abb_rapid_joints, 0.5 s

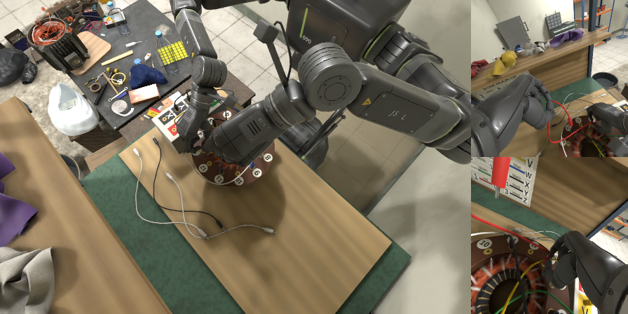R joints 99 25 -90 93 59 -65 81, 581 1 179, 7 28 -96, 100 0 7, 0, tips 19 36 106, 18 57 109, 7 45 63, -10 43 56, -22 42 51. L joints 124 39 -90 84 89 -65 56, 587 124 416, 16 -38 -91, -98 0 -17, 0, tips 18 -40 107, 19 -52 108, 6 -45 63, -10 -43 56, -22 -41 51. Torso joints 260. Base. Camera 687 294 832, -23 -29 -93, -74 67 -2
T_ROB_R: MoveAbsJ [98.5,24.7,-89.8,92.9,59.0,-64.8,80.5], vmax, fine, tool0;
T_ROB_R: g_MoveTo 0.3;
T_ROB_R: Set_thumb [18.8,35.7,106.4];
T_ROB_R: Set_index [18.4,56.6,108.5];
T_ROB_R: Set_middle [6.6,45.3,63.2];
T_ROB_R: Set_ring [-10.1,42.8,55.6];
T_ROB_R: Set_little [-22.1,41.7,51.0];
T_ROB_L: MoveAbsJ [124.3,38.8,-89.5,84.3,89.4,-65.1,56.5], vmax, fine, tool0;
T_ROB_L: g_MoveTo 0.0;
T_ROB_L: Set_thumb [17.8,-40.2,106.9];
T_ROB_L: Set_index [19.4,-52.2,108.2];
T_ROB_L: Set_middle [6.2,-44.7,62.8];
T_ROB_L: Set_ring [-9.9,-42.8,56.0];
T_ROB_L: Set_little [-21.7,-41.4,50.8];
Set_torso [260.4];
Set_base [0.0,0.0,0.0];

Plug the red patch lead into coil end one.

T_ROB_R: MoveAbsJ [98.3,24.5,-91.7,92.9,58.9,-64.0,81.4], vmax, fine, tool0;
T_ROB_R: g_MoveTo 0.0;
T_ROB_R: Set_thumb [22.3,62.9,86.2];
T_ROB_R: Set_index [24.4,30.1,89.1];
T_ROB_R: Set_middle [6.6,45.2,63.3];
T_ROB_R: Set_ring [-10.2,43.1,55.4];
T_ROB_R: Set_little [-21.4,40.9,51.1];
T_ROB_L: MoveAbsJ [124.3,38.7,-89.5,84.0,89.5,-65.2,56.3], vmax, fine, tool0;
T_ROB_L: g_MoveTo 0.5;
T_ROB_L: Set_thumb [19.9,-58.0,94.8];
T_ROB_L: Set_index [22.5,-35.8,96.0];
T_ROB_L: Set_middle [6.2,-44.5,63.4];
T_ROB_L: Set_ring [-10.3,-42.3,56.0];
T_ROB_L: Set_little [-21.3,-41.2,50.9];
